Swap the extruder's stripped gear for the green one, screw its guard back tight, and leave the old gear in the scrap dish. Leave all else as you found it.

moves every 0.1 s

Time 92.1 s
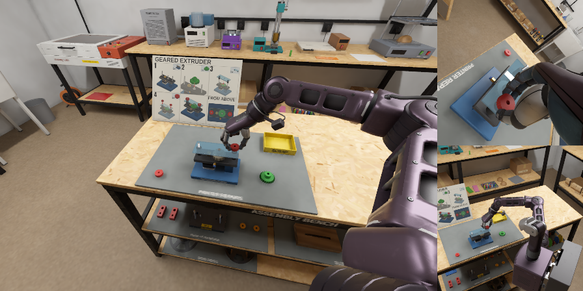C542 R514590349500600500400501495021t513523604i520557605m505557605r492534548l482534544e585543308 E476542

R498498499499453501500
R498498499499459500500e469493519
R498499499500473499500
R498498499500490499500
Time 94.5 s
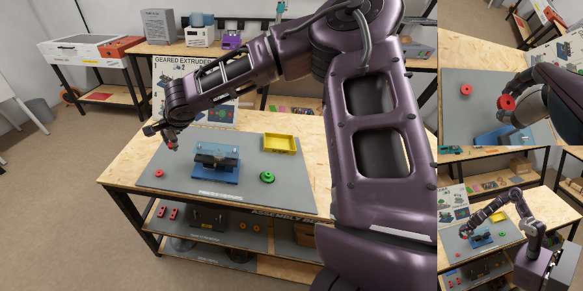C542 R466585343501600500448501585021t513523604i520556605m505557605r492536547l482535543e540513314 E476542

R482536498501542501500
R493545498501537500500
R499546498501522500500
R500544498500508500500
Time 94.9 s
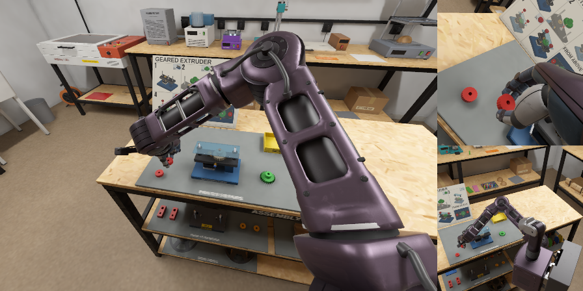C542 R462603343500600500496500600021t513523604i520556605m505557605r492536547l482535543e522525319 E476542

R500536499e489520505
R500529499
R500518498
R500512498t501511497i499494498m500494498
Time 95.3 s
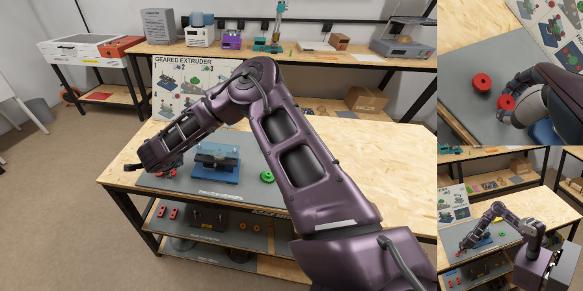C542 R462615343500600500497500600021t513523604i520556605m505557605r492536547l482535543e518533321 E476542

Rt500503499i500498499m500498499
Rt500499500i500501500m500501500
Rt500497500i500504500m500504500
R499499499501499500500t500495500i500506500m500506500
